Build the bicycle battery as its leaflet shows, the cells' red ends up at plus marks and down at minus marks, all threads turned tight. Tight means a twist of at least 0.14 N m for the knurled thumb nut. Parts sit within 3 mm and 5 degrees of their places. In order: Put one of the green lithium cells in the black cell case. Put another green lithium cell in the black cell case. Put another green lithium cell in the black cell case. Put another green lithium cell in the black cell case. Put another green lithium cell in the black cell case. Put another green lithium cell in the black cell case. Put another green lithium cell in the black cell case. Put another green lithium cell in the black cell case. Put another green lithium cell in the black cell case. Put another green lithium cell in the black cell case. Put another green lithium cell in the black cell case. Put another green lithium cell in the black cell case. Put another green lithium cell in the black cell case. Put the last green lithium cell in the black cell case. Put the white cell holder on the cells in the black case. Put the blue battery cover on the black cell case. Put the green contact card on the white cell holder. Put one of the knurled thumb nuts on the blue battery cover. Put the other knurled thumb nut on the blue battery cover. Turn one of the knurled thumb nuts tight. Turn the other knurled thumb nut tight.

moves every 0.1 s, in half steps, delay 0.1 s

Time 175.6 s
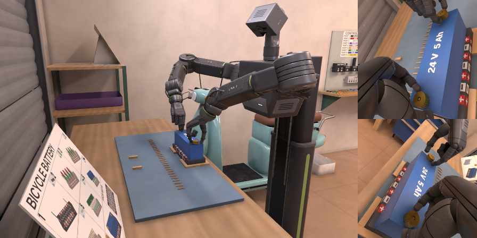C516 R502592533499600502535502406019t512518604i513561605m505536562r492534555l482533549e512527621 L516592490502600500595498470018t513482604i513439605m506464562r491466556l482467550e575522422

R504498499499360498500e461534410 L498498501500358503500e404476573
R504498499499360498500t500502500i500497500e465504391 L500498503500362503500t500498500i500502500e394430607
R503498500500398497500t500505500i500495500e475488411 L501496502497400503500t500496500i500505500e419424600
Ri500495500 Lt500496500e458444565
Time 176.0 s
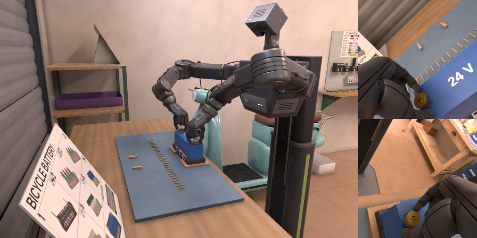C516 R502592533500600499591500459016t513520604i513559606m505536563r492534555l482533550e507530606 L515592490500600502589499546015t513481604i513441605m506464562r491466556l482467550e560514436

Rt500504500i500494500 Lt500496500i500505500e485466531
R506500500501500502500t500504500i500494500 Lt500496500i500505500e494478518
R503500500501504502500t500504500i500498500 L502500499499502498500t500496500i500505500e498480513
R501500502t500500499i500497499 L502500499499504498500t500496500i499500500e501482510
